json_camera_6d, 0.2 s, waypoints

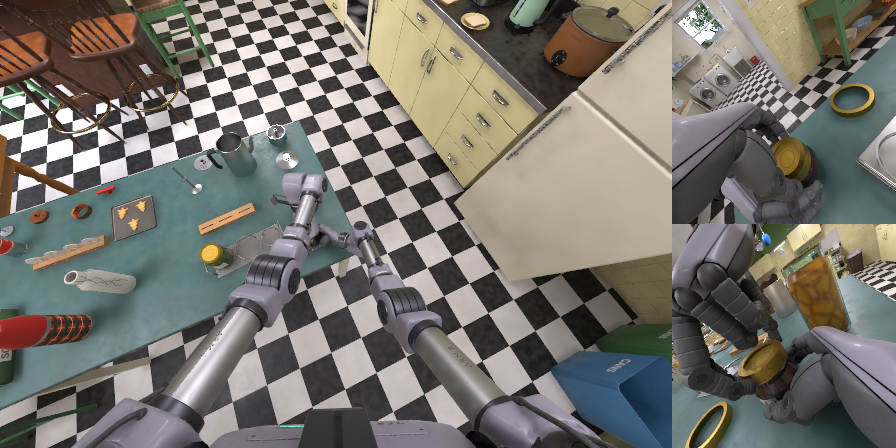R -114 69 880, -86 45 25, -36 -87 34, 59, tips 15 10 125, 24 84 125, 5 84 125, -12 42 56, -28 39 52. L -117 51 832, -1 37 93, -22 -91 36, 58, tips 13 -10 124, 24 -83 126, 5 -83 126, -12 -43 56, -28 -40 51. Base. Camera 888, 0 -37 -93
{"right": {"position": [-0.114, 0.069, 0.880], "rotation": [-0.369, -0.205, -0.907, -0.359, -0.868, 0.342], "gripper": 0.059, "thumb": [0.015, 0.010, 0.125], "index": [0.024, 0.084, 0.125], "middle": [0.005, 0.084, 0.125], "ring": [-0.012, 0.042, 0.056], "little": [-0.028, 0.039, 0.052]}, "left": {"position": [-0.117, 0.051, 0.832], "rotation": [-0.976, 0.199, -0.091, -0.219, -0.906, 0.361], "gripper": 0.058, "thumb": [0.013, -0.010, 0.124], "index": [0.024, -0.083, 0.126], "middle": [0.005, -0.083, 0.126], "ring": [-0.012, -0.043, 0.056], "little": [-0.028, -0.040, 0.051]}, "base": [0.000, 0.000, 0.000]}

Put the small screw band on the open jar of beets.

{"right": {"position": [-0.113, 0.070, 0.880], "rotation": [-0.367, -0.204, -0.908, -0.360, -0.868, 0.341], "gripper": 0.044, "thumb": [0.019, 0.057, 0.111], "index": [0.022, 0.058, 0.121], "middle": [0.005, 0.060, 0.119], "ring": [-0.012, 0.042, 0.056], "little": [-0.027, 0.040, 0.051]}, "left": {"position": [-0.116, 0.051, 0.832], "rotation": [-0.972, 0.214, -0.096, -0.235, -0.903, 0.360], "gripper": 0.059, "thumb": [0.013, -0.009, 0.124], "index": [0.024, -0.085, 0.126], "middle": [0.005, -0.085, 0.126], "ring": [-0.012, -0.043, 0.055], "little": [-0.027, -0.040, 0.051]}, "base": [0.000, 0.000, 0.000]}
